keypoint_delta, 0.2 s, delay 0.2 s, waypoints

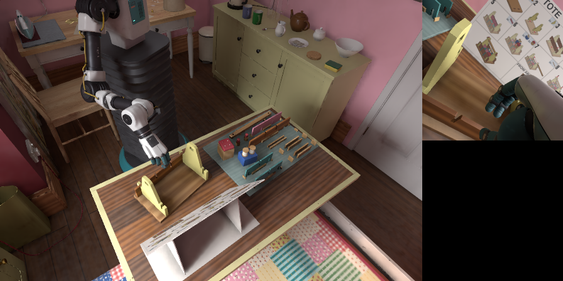R -179 844 646, 3 100 -2, 71 -4 -70, 24, tips 15 27 124, 22 66 126, 4 66 125, -10 40 66, -22 39 59. Base. Camera 966, 2 74 67, 100 -3 0

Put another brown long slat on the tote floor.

R502392498493499507500500500t500499500i502501500m502501501l500500500 B500500500
